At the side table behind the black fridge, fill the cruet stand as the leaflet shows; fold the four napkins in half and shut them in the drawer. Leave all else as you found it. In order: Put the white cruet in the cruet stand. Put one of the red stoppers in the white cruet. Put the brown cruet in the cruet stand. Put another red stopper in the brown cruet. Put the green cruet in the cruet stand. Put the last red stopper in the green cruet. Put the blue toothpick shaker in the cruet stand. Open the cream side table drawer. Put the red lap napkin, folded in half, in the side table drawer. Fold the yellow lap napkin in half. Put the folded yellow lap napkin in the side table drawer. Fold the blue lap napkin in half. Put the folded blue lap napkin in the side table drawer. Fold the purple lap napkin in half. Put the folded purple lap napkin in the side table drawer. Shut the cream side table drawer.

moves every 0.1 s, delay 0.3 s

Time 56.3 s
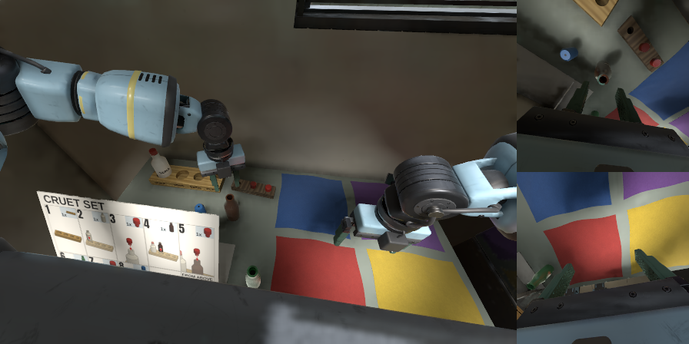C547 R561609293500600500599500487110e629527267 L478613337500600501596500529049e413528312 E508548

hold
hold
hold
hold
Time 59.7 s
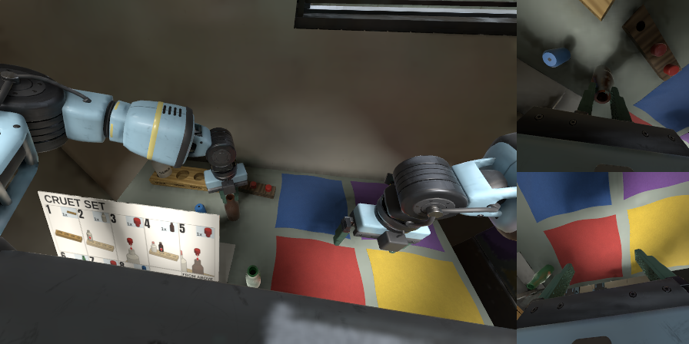C547 R561610294500600500599500487110e629527267 L478628338500600500595500530027e415536314 E508548

L497467510500502500500
L494467520500504500500e496484496
L490475531501506499500e498491498
L487484538501507500500
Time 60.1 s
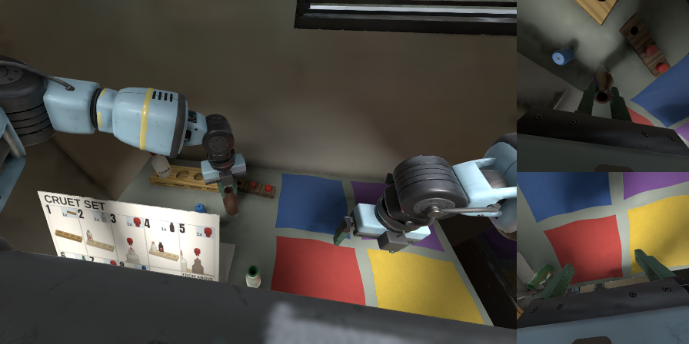C547 R561610294500600500599500487110e629527267 L477616341500600500596500529026e412531313 E508548

L483491540500508500500
L479496537500509500500
L472501532501511500500
L466506526501512500500e491507498
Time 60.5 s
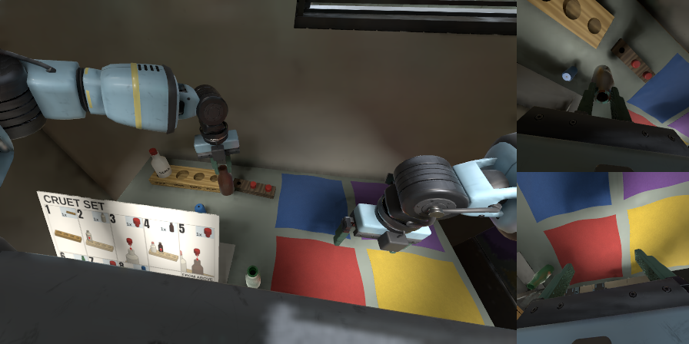C547 R561609293500600500599500487110e629527267 L471608356500600500598500519026e412529312 E508548

L463508524501512500500e489508497
L463508522500512500500e490510497
L467508519500510500500e492509498
L473505516501509500500
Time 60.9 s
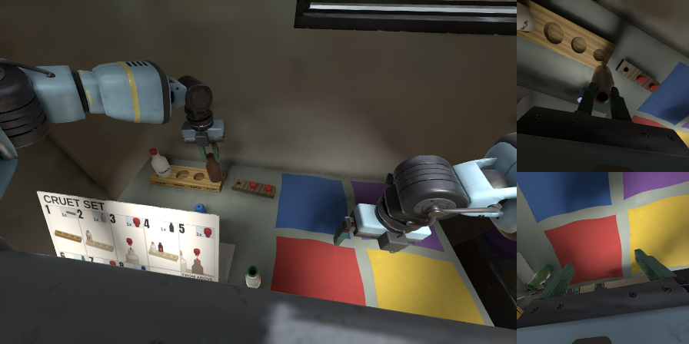C547 R561609294500600500599500487110e629527267 L457610368500600500600500501026e408533312 E508548

L481505511500506500500
L488502507500504500500
L494501503
hold
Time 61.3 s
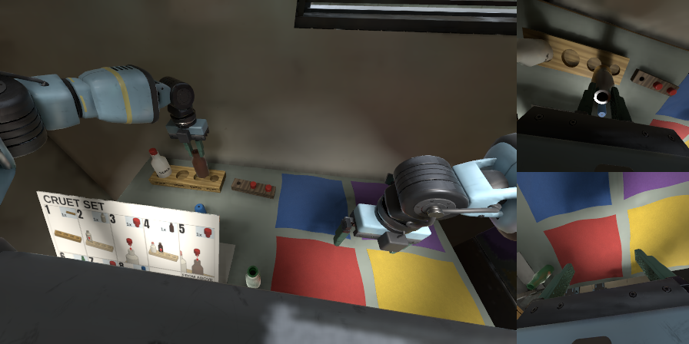C547 R561609293500600500599500487110e629527267 L445613375501600500599499488026e406537311 E508548

hold
hold
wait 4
L496499501
L491500502
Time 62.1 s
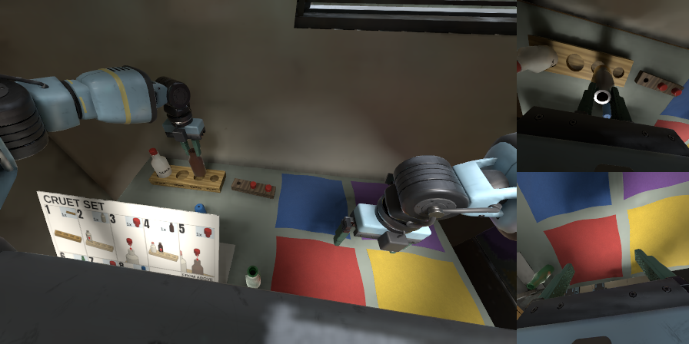C547 R561609293500600500599500487110e629527267 L443613375500600500599500487026e406538311 E508548

L483500503
L476500504
L468500505
L465502506501500501500e489501495
L470505506e493502496
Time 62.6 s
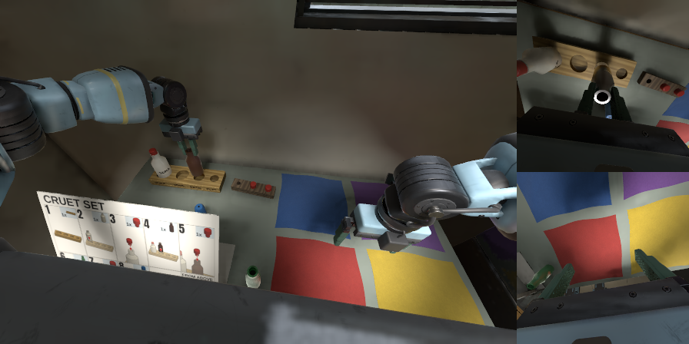C547 R561609293500600500599500487110e629527267 L438613376500600500599500487026e403538310 E508548

L480509504e496505498
L490511502
L497511500
L500505500
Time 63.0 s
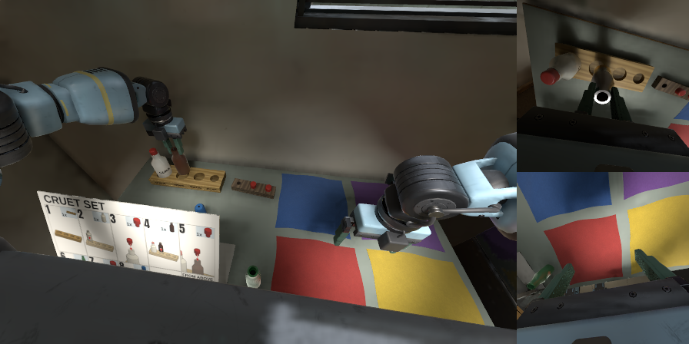C547 R561609294500600500599500486110e629527267 L425615379500600501599500486026e399540309 E508548

hold
hold
L500499500
hold
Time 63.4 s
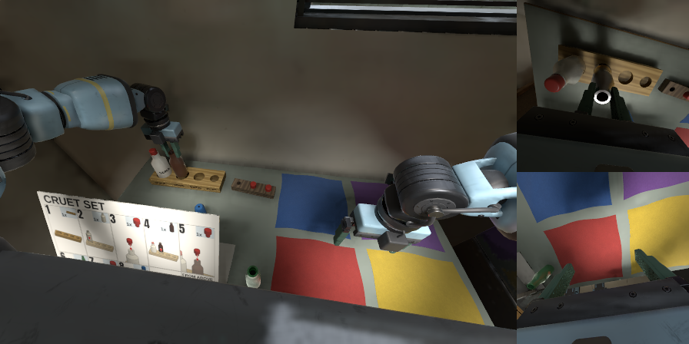C547 R561609294500600500599500487110e629527267 L423619379500600501599501486026e399542309 E508548

L500500500
L500501500
L500502500
L500503500
L500504500
L500504500
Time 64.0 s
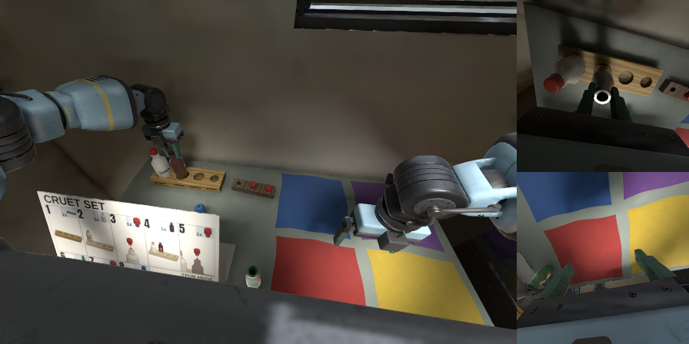C547 R561609294500600500599500487110e629527267 L423619379500600501599500486026e399542309 E508548

L500504501
L500505501
L501505500
L501505499499500500500
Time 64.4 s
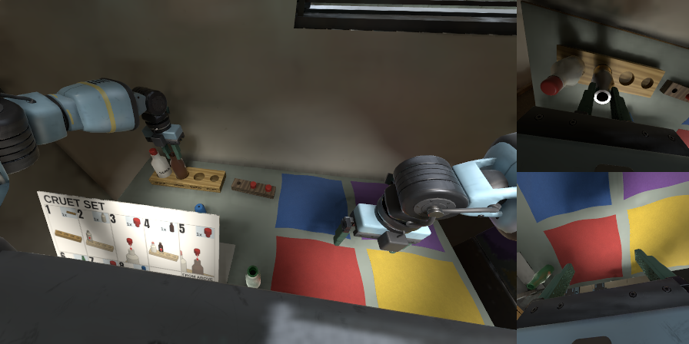C547 R561609294500600500599500487110e629527267 L423621379500600501599501486026e400543309 E508548

L500505500
L500505500
L500504500
L500504500
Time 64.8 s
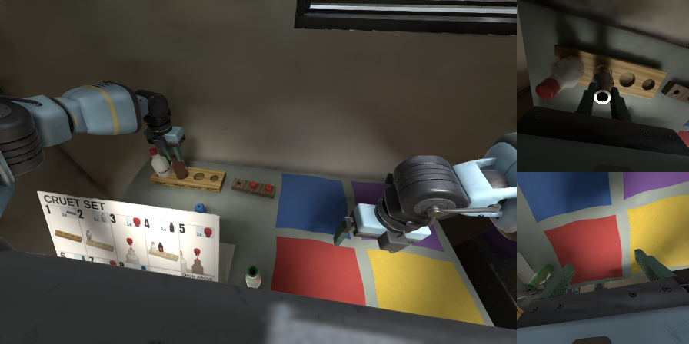C547 R561609294500600500599500487110e629527267 L423624379500600500599500486026e401545309 E508548

L500504500
L500504500500500499500
L500500500500500500500
L500500500500500500500
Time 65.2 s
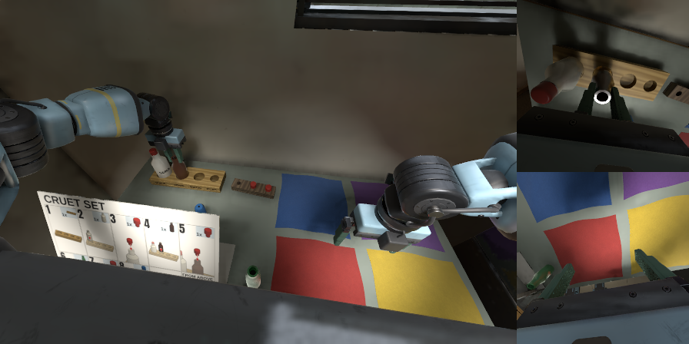C547 R561609294500600500599500487110e629527267 L423625379499600500599500486026e401546310 E508548

hold
hold
hold
hold
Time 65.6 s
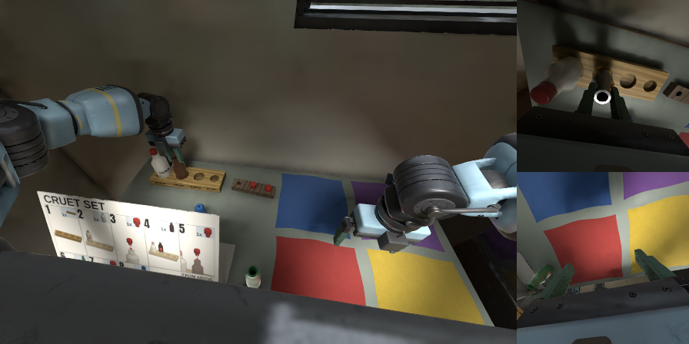C547 R561609293500600500599500487110e629527267 L423625379500600499599500486026e401546310 E508548

L500500500500500500517
hold
hold
hold
hold
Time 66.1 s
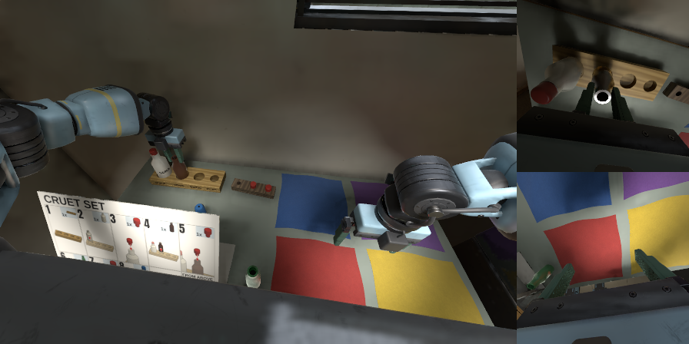C547 R561609294500600500599500487110e629527267 L423625379500600499599500486044e401546310 E508548

hold
L499495500
L499488500
L500480500500500499500
L503474499
L514475497501500500500
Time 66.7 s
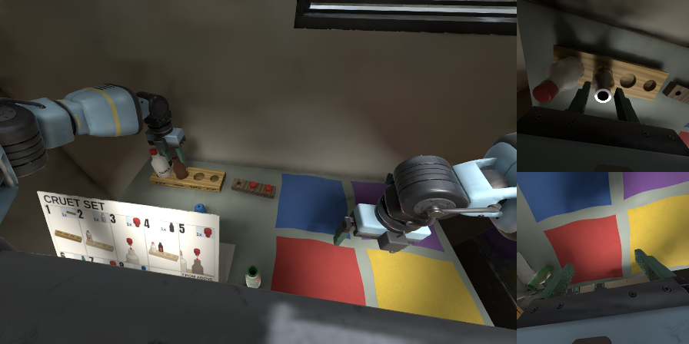C547 R561609293500600500599500487110e629527267 L423623379500600500599500486043e400545309 E508548

L527480494
L537491492e510490505
L542499492e516494508
L543503492e518498508
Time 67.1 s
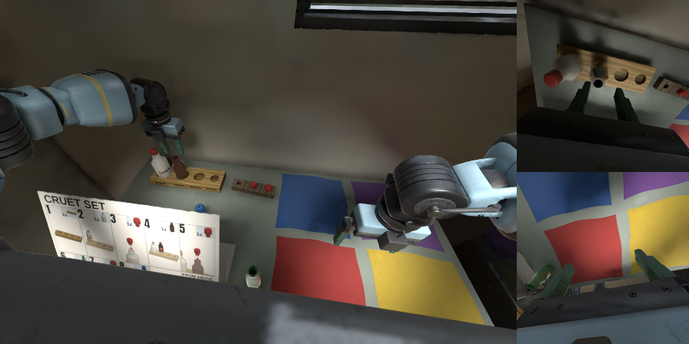C547 R561609294500600500599500487110e629527267 L429613378500600501599500487043e400540309 E508548

L542503492e519499508
L542504491e520500508
L542505491e522500509
L542506492
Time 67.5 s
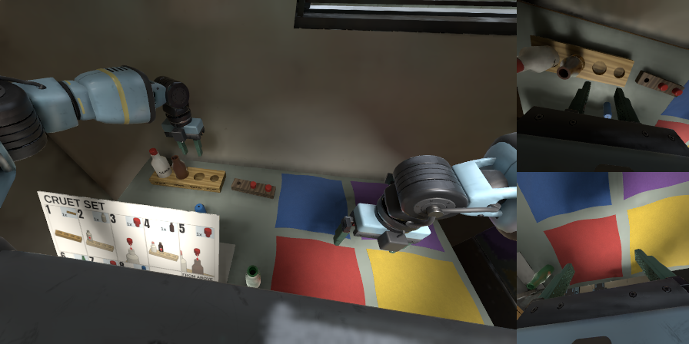C547 R561610294500600500599500487110e629527267 L447613375500600501599500487043e407538312 E508548

L541510492
L541512493
L540514493499500500500
L540514493e531508506
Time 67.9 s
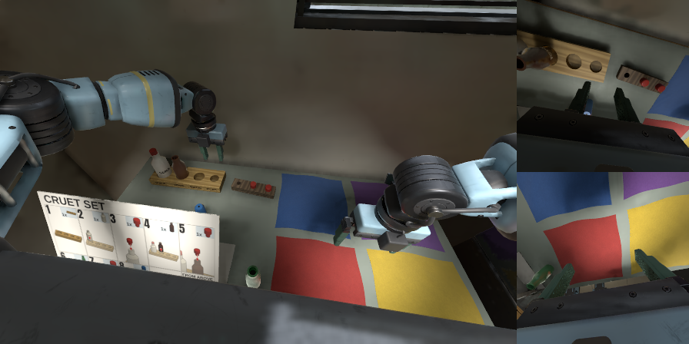C547 R561609294500600500599500487110e629527267 L466616371500600501599500486043e417539315 E508548

L540515493e531508504
L539515493e531510503
L537517494e531512501
L526522496
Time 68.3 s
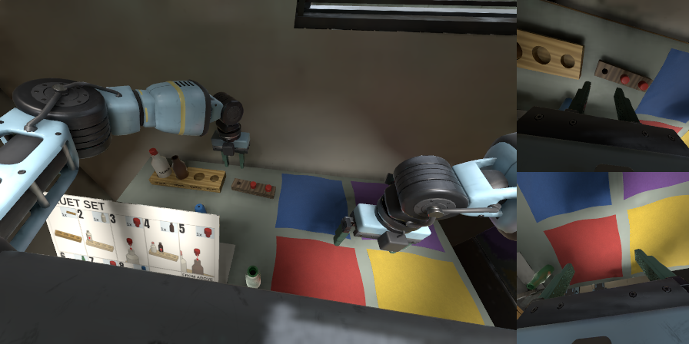C547 R561609293500600500599500487110e629527267 L484622368500600500599500486043e430543318 E508548

L513524498
L504521499
L501514500
L499507500
